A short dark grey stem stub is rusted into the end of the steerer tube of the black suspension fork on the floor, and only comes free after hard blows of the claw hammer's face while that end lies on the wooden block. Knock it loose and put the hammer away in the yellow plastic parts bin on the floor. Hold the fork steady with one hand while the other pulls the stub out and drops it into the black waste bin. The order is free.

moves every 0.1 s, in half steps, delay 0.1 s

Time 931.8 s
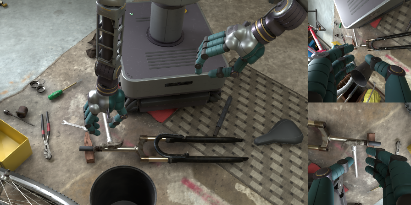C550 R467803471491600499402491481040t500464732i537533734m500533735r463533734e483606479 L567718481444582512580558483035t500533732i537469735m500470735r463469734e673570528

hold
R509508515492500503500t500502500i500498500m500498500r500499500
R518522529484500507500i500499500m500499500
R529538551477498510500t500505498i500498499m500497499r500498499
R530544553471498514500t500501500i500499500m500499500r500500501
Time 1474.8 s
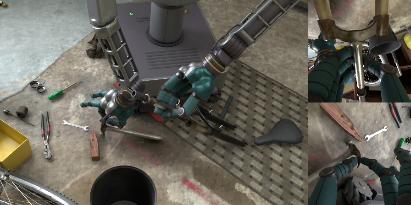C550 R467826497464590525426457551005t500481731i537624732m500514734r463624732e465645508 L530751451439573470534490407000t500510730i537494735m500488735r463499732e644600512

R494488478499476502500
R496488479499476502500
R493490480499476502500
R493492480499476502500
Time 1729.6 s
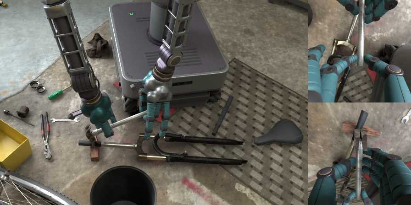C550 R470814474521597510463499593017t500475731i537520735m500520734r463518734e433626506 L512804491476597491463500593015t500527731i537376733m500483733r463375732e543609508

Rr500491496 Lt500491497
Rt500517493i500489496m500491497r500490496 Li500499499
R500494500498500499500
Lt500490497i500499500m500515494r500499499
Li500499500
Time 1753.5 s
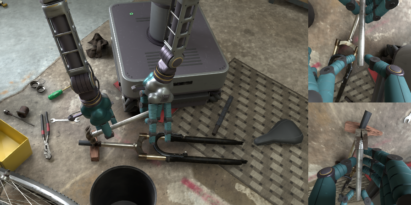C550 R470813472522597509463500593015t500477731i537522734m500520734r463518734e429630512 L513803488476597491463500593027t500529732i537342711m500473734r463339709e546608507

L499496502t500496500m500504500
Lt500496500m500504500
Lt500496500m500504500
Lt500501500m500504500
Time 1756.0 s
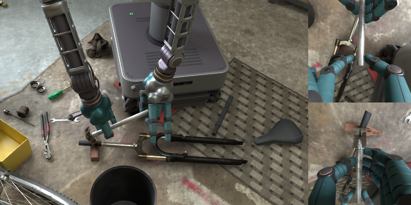C550 R470813472522597508464500593013t500477731i537520733m500518733r463516734e429629512 L513803488476597491463500593030t500531732i537336707m500473735r463337708e546608507

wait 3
L497488501
L496478500
L494472498
R499494502 L496478498
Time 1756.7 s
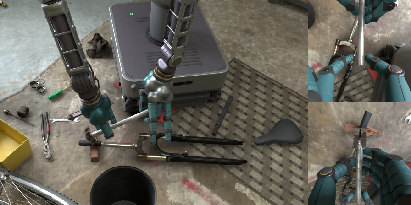C550 R470813472522597508464500593013t500477731i537520733m500518733r463516733e428629512 L512801488476597491463500593032t500532732i537336707m500471734r463335706e544606506

L497488501
hold
hold
hold
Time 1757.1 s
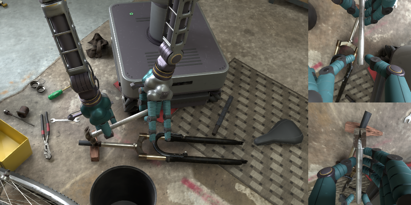C550 R470813472522597508464500593013t500477731i537520733m500518733r463516733e428629512 L512799488476597491463500593032t500532732i537336707m500471734r463335706e543604506

L500494500
Lt500497500m500502500
Lt500495500m500504500
L501496503t500495500m500504500
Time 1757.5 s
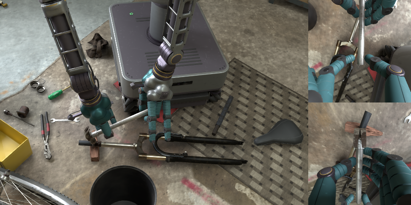C550 R470813472522597508464500593013t500477731i537520733m500518733r463516733e428629512 L512798488476597491463500593032t500532732i537336707m500471734r463335706e543603506

Lt500495500m500504500
Lt500500499m500504500
Lt500501500m500504500
Lm500504500
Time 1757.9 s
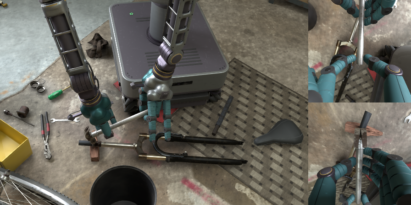C550 R470813472522597508464500593013t500477731i537520733m500518733r463516733e428629512 L512798488476597491463500593023t500527732i537336707m500476734r463335706e543603506

Lm500505500
hold
Lm500505500
Lt500495498i500501501m500505498r500501501
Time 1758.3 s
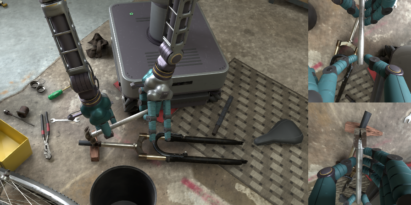C550 R470813472522597508464500593013t500477731i537520733m500518733r463516733e428629512 L512798488476597491463500593019t500529732i537336707m500481735r463335706e543603506

Lt500488496i500507506m500515494r500505505
Rr500492497 Lt500481493i500510508m500524488r500510509
Lt500480492i500510508m500526487r500511509
Li500510508m500527488r500510508
Lt500481493i500510507r500510508
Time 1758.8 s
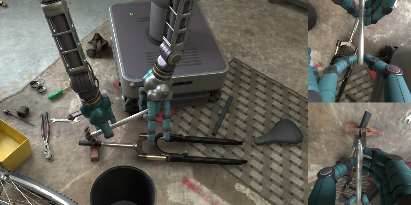C550 R470813472522597508464500593013t500477731i537520733m500518733r463516733e428629512 L512798488476597491463500593015t500526731i537345714m500483734r463344714e543603506

Li500511507m500527488r500510507
Li500511507r500511507
Li500511507
Li500511506r500508505
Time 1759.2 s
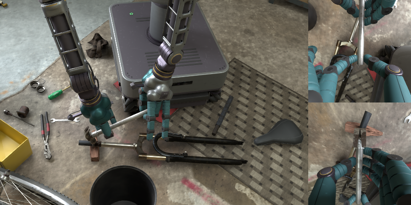C550 R470813472522597508464500593013t500477731i537520733m500518733r463516733e428629512 L512798488476597491463500593015t500526731i537357722m500483734r463357723e543603506

Rt500507498i500495499m500496499r500496499 Li500511506r500508505
Rt500499500i500499500m500499500r500499500 Li500511506
Ri500501500m500501500r500501500
Rt500499500i500502500m500502500r500502500
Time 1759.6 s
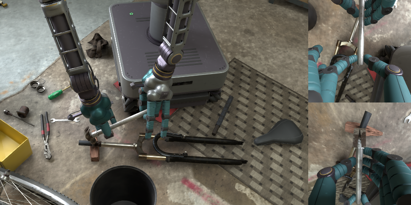C550 R470813472522597508464500593015t500476731i537520733m500519733r463516734e428629512 L512798488476597491463500593015t500526731i537370730m500483734r463366729e543603506

Rt500499500i500503500m500503500r500503500
Rt500498500i500503500m500503500r500503500
Rt500493500i500506500m500507500r500510500
Rt500491500i500506501m500507501r500510501
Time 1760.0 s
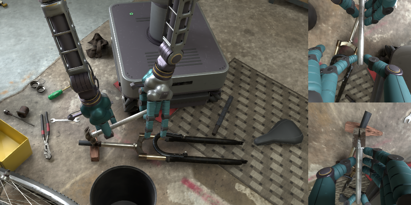C550 R470813472522597508464500593020t500473731i537524733m500522734r463519734e428629512 L512798488476597491463500593015t500526731i537375732m500483734r463367729e543603506

Rt500494501m500506501
Rt500498501m500504501r500504501
Rt500501500r500502500 L502498501
Rt500501500i500501500 L506504502
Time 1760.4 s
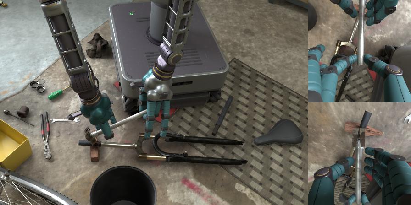C550 R470813472522597508464500593034t500467732i537529734m500529734r463528735e428629512 L512798488476597491463500593015t500526731i537375732m500483734r463367729e543603506

L508512506
L510516506
L508514506
L507510503
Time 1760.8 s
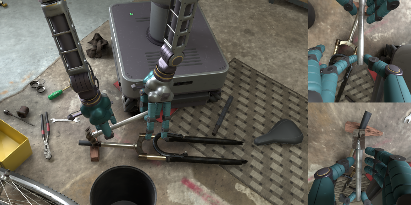C550 R470813472522597508464500593034t500467732i537529734m500529735r463529735e428629512 L513802488476597491463500593015t500526731i537375732m500483734r463367729e545606506

hold
L502498501
hold
hold
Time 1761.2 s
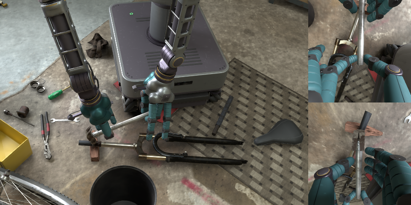C550 R470813472522597508464500593034t500467732i537529734m500529735r463529735e428629512 L514803489476597491463500593015t500525731i537375732m500483734r463367729e546608507

hold
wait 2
R502498501
hold
hold
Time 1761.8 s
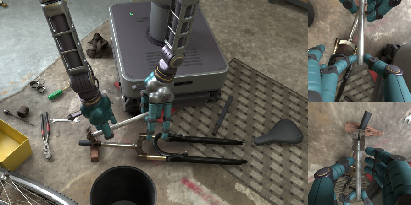C550 R470813472522597508464500593034t500467732i537529734m500529735r463529735e428629512 L514803489476597491463500593015t500525731i537375732m500483734r463367729e546608507

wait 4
R502494501
R503494499502500501500
hold
hold
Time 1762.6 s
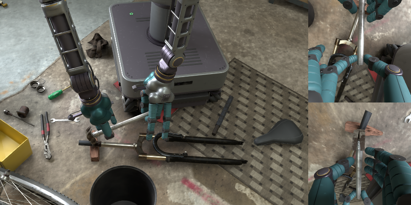C550 R470813472522597509464500593034t500467732i537529734m500529735r463529735e428629512 L514803489476597491463500593015t500525731i537375732m500483734r463367729e546608507

R502496501
hold
Rt500503500i500498500m500497500r500497500
Rt500505500i500495500m500495500r500495500
Rt500505500
Rt500505500i500495500m500495500r500495500
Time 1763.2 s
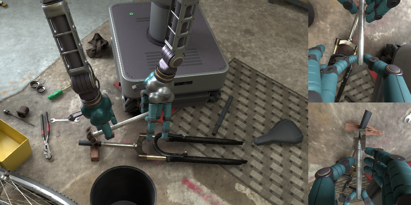C550 R471813472522597509464499593028t500470732i537527734m500526735r463526735e429630511 L514803489476597491463500593015t500525731i537375732m500483734r463367729e545608507

Rt500505500i500495500m500495500r500495500
Rt500505500m500495500r500495500
Rt500505500i500495500m500495500r500495500
Rt500499500i500501500m500499500r500495500
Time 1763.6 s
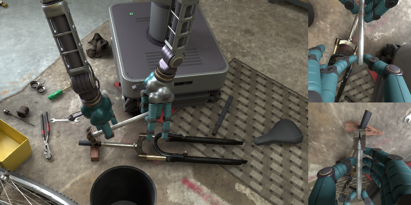C550 R471813472522597509464499593018t500475732i537522735m500521735r463521735e429630512 L514803489476597491463500593015t500525731i537375732m500483734r463367729e546608507

Rt500504498i500498499m500498499r500498499
Rt500512495i500495498m500494498r500495498
Rt500520492i500491496m500491496r500493496
Rt500520492i500490496m500490496r500491496
hold
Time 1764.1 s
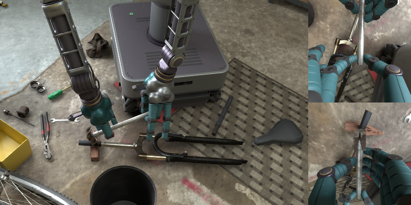C550 R471813472522597509464499593016t500476732i537522734m500521735r463520735e429630512 L514803489476597491463500593015t500525731i537375732m500483734r463367729e545608507

hold
Ri500491497
Lt500483494i500501500m500528487r500500499
hold
R500492500 Lr500501500
Lr500505502
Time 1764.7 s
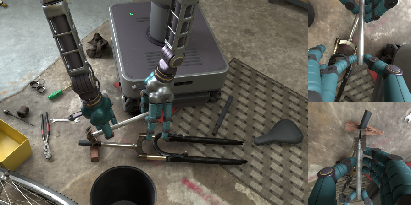C550 R471813472522597509464499593016t500476731i537521734m500520734r463519734e429630512 L514803489476597491463500593015t500526731i537376732m500483734r463368729e545608507

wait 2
Lt500491497m500515494r500501500
Lt500501500m500501500r500497499
Lm500499500
Lt500502500m500499500r500497499
Lt500502500m500498500
Lt500503500m500498500
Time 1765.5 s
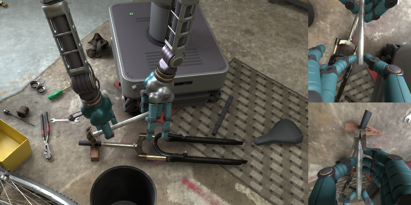C550 R471813472522597509464499593016t500476731i537521734m500520734r463519734e429630511 L514803489476597491463500593019t500528732i537376732m500480735r463369730e545608507

Lt500505500i500483492m500492500r500486492
Lt500503500i500478488r500479487
Lt500501500i500478487r500479486
Lt500499500i500480486r500481486
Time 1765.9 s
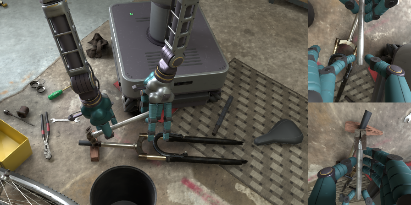C550 R471813472522597509464499593016t500476731i537521734m500520734r463519734e429630512 L514803489476597491463500593030t500532732i537359724m500474735r463354721e545608507

R499494502 Li500481486r500486489
R498494504496502500500 Li500485489r500490492
R500494504494502500500 Li500492493
Lr500498498
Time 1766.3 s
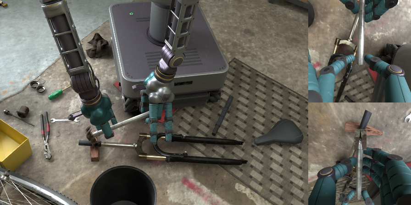C550 R471813472522597508464501593016t500476731i537521734m500520734r463519734e429629512 L514803489476597491463500593030t500531732i537337708m500472735r463338708e545608507

Li500497497
R500492500 Li500494494r500499499
Li500494494
Li500494494
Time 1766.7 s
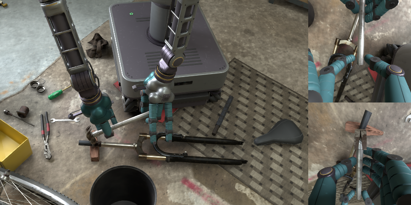C550 R471813472523597507465502593016t500476731i537521734m500520734r463519734e428629512 L514803489476597491463500593030t500531732i537340710m500472735r463336707e545608507

L500492500i500496496
L500490500t500498500m500503500
L500490500t500495500m500505500
Lm500505500
